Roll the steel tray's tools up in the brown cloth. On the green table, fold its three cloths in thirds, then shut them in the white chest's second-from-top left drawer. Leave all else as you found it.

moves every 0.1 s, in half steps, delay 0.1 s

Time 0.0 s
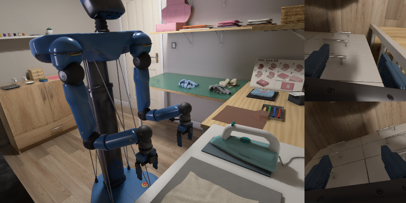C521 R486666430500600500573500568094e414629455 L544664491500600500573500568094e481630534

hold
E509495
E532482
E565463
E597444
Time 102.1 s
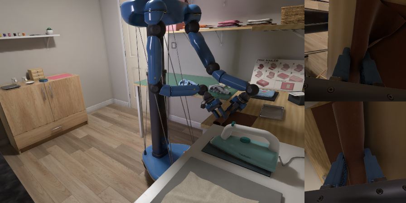C521 R611639516551575457443567549031e502586544 L627640539457582537562557447023e610568580

R500498500500500500496
hold
hold
hold
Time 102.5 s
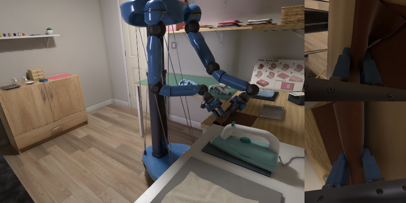C521 R611639515551575457444567549030e502586544 L627640539457582537563557447023e610568580

hold
hold
hold
hold
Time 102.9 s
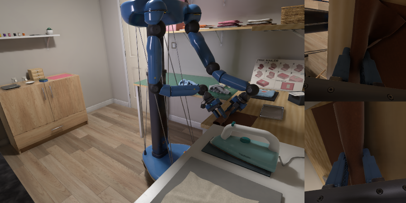C521 R611639515551575457444567549030e502586544 L627640539457582537563557447023e610568580

hold
hold
hold
hold
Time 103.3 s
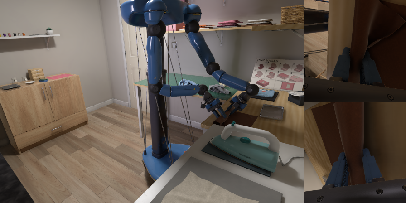C521 R611639515551575457444567549030e502586544 L627640539457582537563557447023e610568580

hold
hold
hold
hold
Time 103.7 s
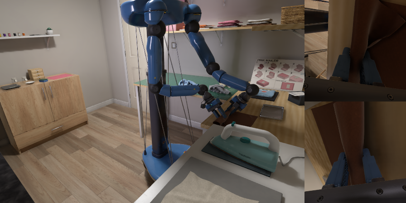C521 R611639515551575457444567549030e502586544 L627640539457582537563557447023e610568580

L500500500500500500510
L500498500500500500509
hold
hold
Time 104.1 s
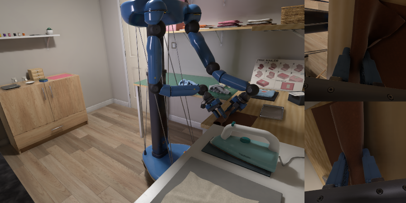C521 R611639516551575457444567549029e502586544 L627640539457582537562557447032e610568580

hold
hold
L500500500498500498508
L502498498495500494500
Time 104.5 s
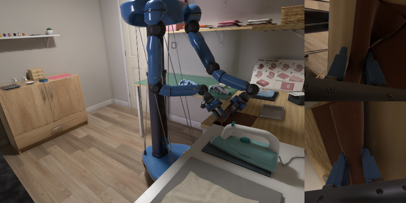C521 R611639516551575457443567549029e502586544 L627640539457582537563557447032e609568581

L504496498489500487517
L504492496482500480500
L504490496479500474524
L504486498477500472500
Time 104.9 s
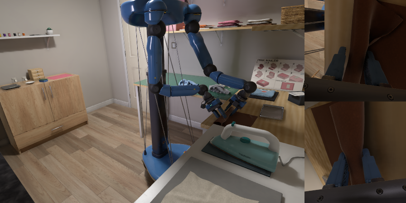C521 R611639515551575457443567549029e502586544 L628638538467590528569543441051e603575589

R498502500502500504500 L504486498477500472500
R498506500512500515500 L506486495477500472500
R500508500521500524500 L504486496477500472500
R500508502523500528500 L502486498477500472500
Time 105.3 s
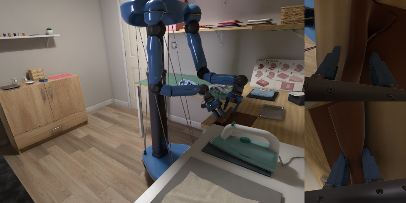C521 R611639516547579460440562551029e504586544 L629636537485598513575520436056e596580598

R498510502523500528500 L500488502477500472500
R498508502523500528500 L496492504475500474500
R498506502523500528500 L494498505475500474500
R500504502523500526500 L496500502477500472500
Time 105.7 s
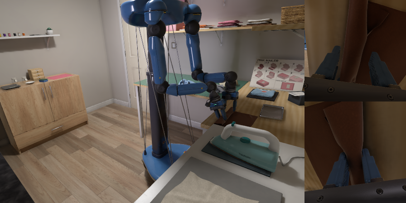C521 R611642516526594477429535561028e518586542 L629633537508599492576489436056e585585614

R498504500523500526500 L496502502477500472500
R498502500523500528500 L496502502477500472500
R498500502523500528500 L498502502477500472500
R498500502523500526500 L498502502477500472500
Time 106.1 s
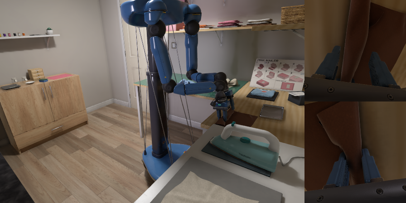C521 R610642516509599492425512564028e527584540 L628633538527594477571465439056e580586624

R498500502523500526500 L496504504475500472500
R498500500523500528500 L496502504475500472500
R498500502523500528500 L496502502479500476500
R498498502523500528500 L498502500486500485500
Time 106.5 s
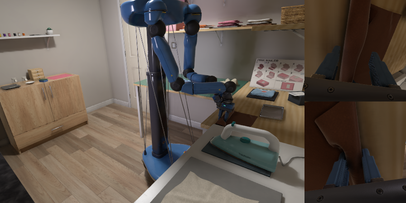C521 R610642517489599510425485564028e540580534 L627634539545580461561441448056e575585637

R498496500521500526500 L500502500493500493500
R498496500521500526500
R498494500523500526500 L502502498
R498494502523500528500 L504502498
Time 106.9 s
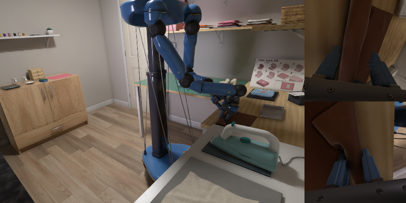C521 R610641517470592526430460560028e554573528 L627634539551574456556433452056e575585641

R498494502518500522500 L504502498
R498498500509500511500
hold
hold
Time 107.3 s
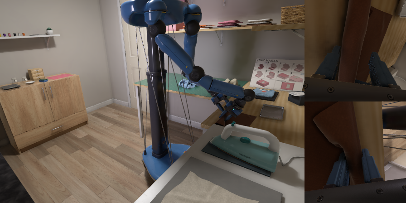C521 R610640517456582537438442553027e566562522 L628635538551574456557433452056e575585640

L498500500
hold
R500500500
L502502500502500502500
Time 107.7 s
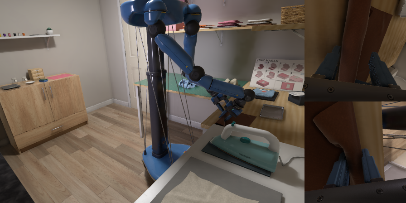C521 R609640517456582537438443553028e566562522 L627635538551574456557433452056e575585640

L502508500511500511500
L502514498518500520500
L504514496514500519500
L504512496509500511500
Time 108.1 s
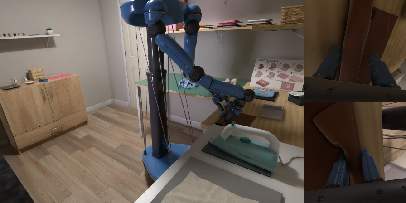C521 R609640517456582537438443553028e566562522 L628637538543582463562443447056e576586634

L504510498507500507500
L502508498505500508500
hold
hold
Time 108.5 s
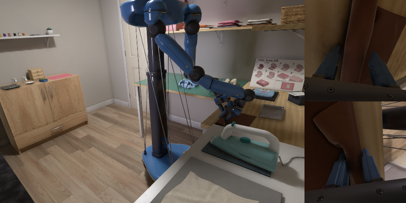C521 R609640517456582537438443553028e566562522 L629639537538586467566449444056e577586631

hold
L500500500500500500496
hold
L500500500500500500496
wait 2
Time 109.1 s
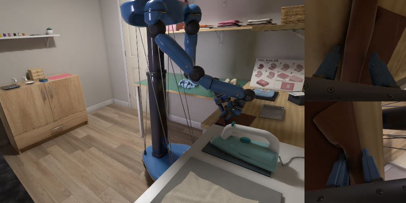C521 R609640517456582537438443553028e566562522 L629639537538586467566450444054e577586631

hold
L500500500500500500496
L502502500
L502502500500500500496
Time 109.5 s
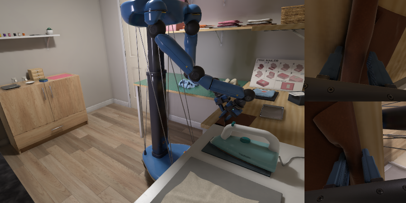C521 R609640517456582537438443553028e566562522 L629639537538586467566450444048e577586631

L502504498
L502504498500500500496
L502504500
L500502500500500500496
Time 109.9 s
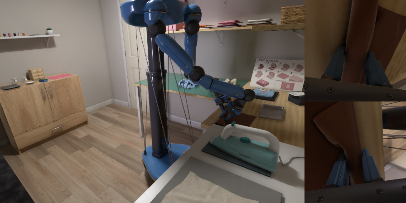C521 R609640517456582537438443553028e566562522 L629640537538586467566450444040e577586630

L502504500
L502504498500500500496
hold
L502502498500500500496
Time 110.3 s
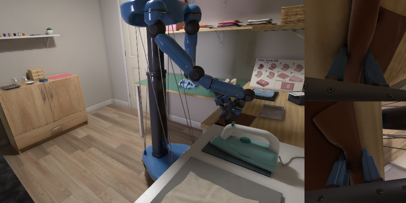C521 R609640517456582537438443553027e566562522 L629640537538587467566450444033e577586630

hold
L500500500500500500497
L500500500
hold
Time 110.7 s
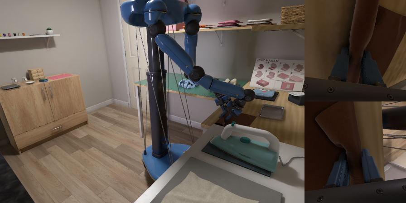C521 R609640517456582537438443553027e566562522 L629641537538587467566450444027e577586630

L500500500500500500497
hold
L500502498500500500505
hold
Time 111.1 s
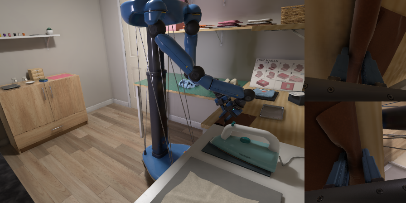C521 R609640517456582537438443553029e566562522 L629641537538587467566450444027e577586630

L500500500
hold
hold
hold
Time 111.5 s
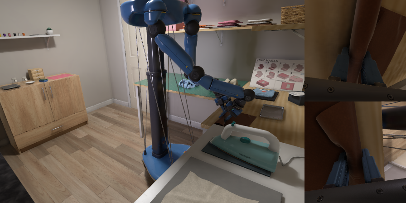C521 R609640517456582537438443553028e566562522 L629641537538586467566450444026e577586630

R500500500500500500509 L500502500500500500500
L500500500
hold
R500498500500500500518
R502502500497500494500
R502504498493500491509
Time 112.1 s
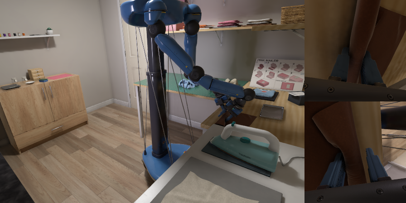C521 R610639517456582537438443553045e566562522 L629640537538586467566450444025e577586630

R504500496484500484500
R506498495479500476500
R506490495477500472500
R502486498477500472500 L500502500502500502500
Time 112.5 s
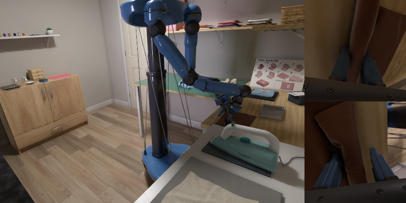C521 R611639516467590528431457559054e556571527 L629640537538586467566450444025e577586630

R498490500477500472500 L500502500509500511500
R496496502477500472500 L500502500518500520500
R496494502477500472500 L502502500523500524500
R498490502477500472500 L502502500523500526500
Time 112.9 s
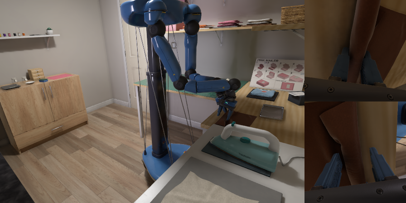C521 R610636516491599508424487564054e538581536 L629640537529592475570461440023e580586623

R496492502475500474500 L500502500523500526500
R496498502475500474500 L500504502523500526500
R496502502477500472500 L498506502523500526500
R496502502477500472500 L498506502523500526500
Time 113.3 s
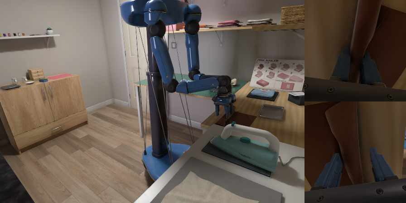C521 R610635517509599492424512564054e527584540 L630640536513598488575482436023e585585614

R498502502477500472500 L498508502525500528500
R498502502477500472500 L498508502525500528500
R498502502479500476500 L498508504525500526500
R498502502484500480500 L496510504525500526500
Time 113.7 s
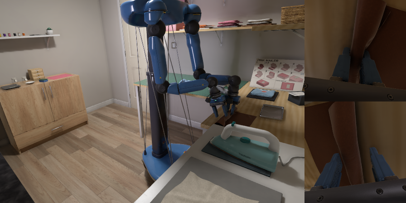C521 R609635518531591473431541559054e510586544 L630639536492600506576510436023e595581600

R500502500491500487500 L496512504525500528490
L496512504523502528500
L497512506523502526500
R502502498 L495514507525500526500
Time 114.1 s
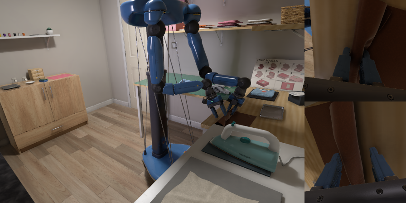C521 R609635518538586468434550556054e507586544 L630639536475595520572531438022e601576591

R504504498 L494514505525500526500
R504504498 L494510505522500522504
R498498500 L500500500491500489500
hold
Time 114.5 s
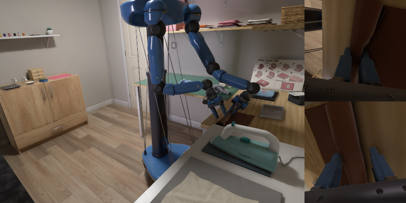C521 R609636517538587468434550556054e507586544 L630639536459584535564554445018e611566579

hold
L498500502498500498500
hold
hold
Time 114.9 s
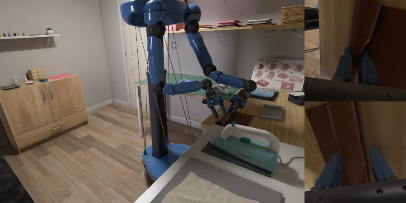C521 R608635518538587468434550556054e507586544 L629639536466590528568544441018e606572585

hold
L500500500
hold
hold
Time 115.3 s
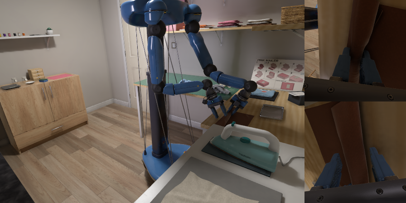C521 R609636517538587468434550556054e507586544 L630639536466590528568544442022e606572585

hold
hold
hold
hold
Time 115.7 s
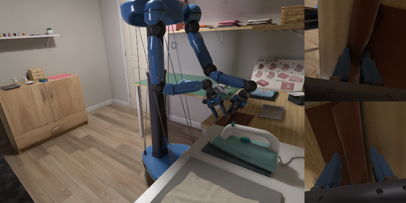C521 R609635517538587468434550556054e507586544 L630639536466590528568544441022e606572585

hold
R498492504502500504506 L502500498502500500500
R497484506507500509511 L504502496504500502506
R500484502509500511500 L506502495
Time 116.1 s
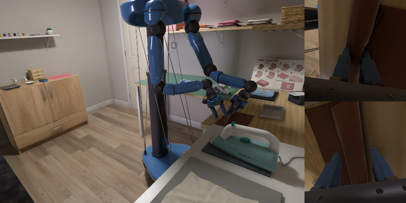C521 R609635518537587468434549557054e507586544 L630639536466590528568544442022e607571584

R502488498511500513516 L506502495500500500510
R502490498511500513500 L506502495
R504488498509500513508 L504502498
R507492493512500515500 L508500495498500498500
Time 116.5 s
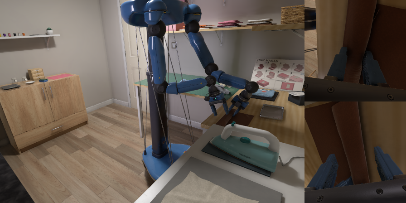C521 R609632518529593476430538560070e513586543 L631640535465589529568545442032e608570582

R511498491514500517504 L509500491496500496504
R513500489514500517500 L511500491495500494500
R513500489514500517500 L511500491495500494500
R511502491511500513500 L511500489495500492500
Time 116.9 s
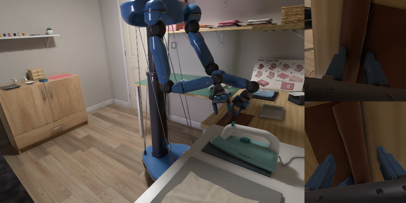C521 R611631516516598486425521563078e526584540 L633640533468591527569542441036e608569582

R508504495507500509500 L513498489493500491504
R506506495505500508500 L511496491491500489500
R506506495507500505500 L511494493491500489509
R504504498 L507490493489500487500
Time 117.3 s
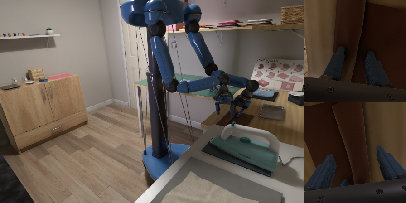C521 R613632514509599491424513564078e530583539 L636640531474594522571535439040e607570583

L505484493489500487510
L504482496489500487500
R500498500 L504482498488500485506
L494486505486500483500
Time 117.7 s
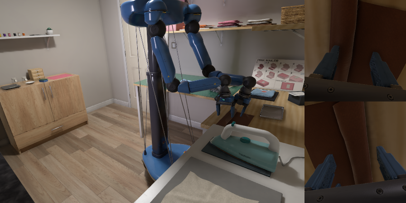C521 R613633514508599493424511564078e532583538 L637637529483598514574522437060e604574588

L487492511486500483506
L484494516484500484500
L482492516484500482506
L482494516484500482500
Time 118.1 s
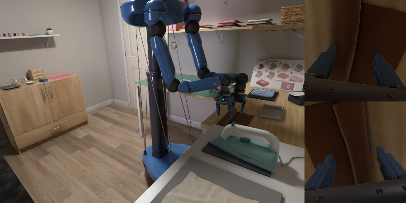C521 R613633514508599493424511564078e532583538 L635634531496600503576505435072e596580598

L483494514486500483500
L491496507493500489500
hold
L500500500
